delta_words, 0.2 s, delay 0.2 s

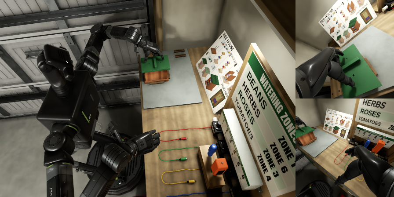R -95 758 335, -16 87 47, 95 0 32, 96, tips 15 -12 123, 21 106 124, 4 106 125, -13 107 122, -28 104 102. L -38 846 899, 3 100 1, -100 3 -7, 69, tips 15 11 123, 15 -104 124, 6 -43 74, -10 -41 66, -22 -39 60. Base. Camera 1015, -8 81 58, 100 9 0

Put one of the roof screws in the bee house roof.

R left 1t500500500 L left 37 up 10 away 74 cw 14 tipright 3 close 26t500481494i500519492m501499500l500500500 B500500500
